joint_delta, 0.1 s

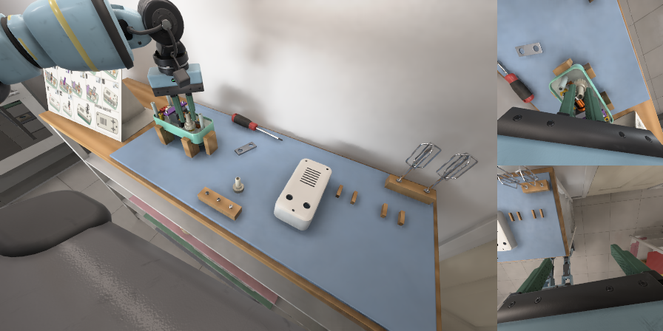R joints 153 62 -91 103 -64 115 -133, 417 -350 297, -1 0 -100, 0 -100 0, 110. L joints 138 59 -104 96 -79 93 -106, 517 367 134, 0 0 -100, -62 79 0, 18. Torso joints 403. Base. Head 25 48. Camera 186 33 426, 61 28 -74, 42 -91 0

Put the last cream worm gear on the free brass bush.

L511496508494508516500500 B500500500 E499500
